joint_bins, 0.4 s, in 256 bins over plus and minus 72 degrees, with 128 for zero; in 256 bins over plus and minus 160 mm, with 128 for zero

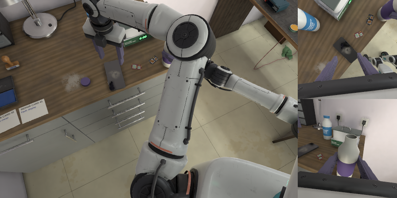R joints 78 -14 -100 54 -146 12 -127, 583 326 89, 47 81 -35, 86 -50 0, 65. L joints 119 0 112 83 57 75 107, 428 533 132, 0 -1 -100, 0 -100 1, 72. Torso joints 391. Camera 50 269 765, 38 10 -92, 32 -95 3

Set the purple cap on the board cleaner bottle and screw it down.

128 128 128 128 128 128 128 114 125 151 126 124 129 120 110 143 129
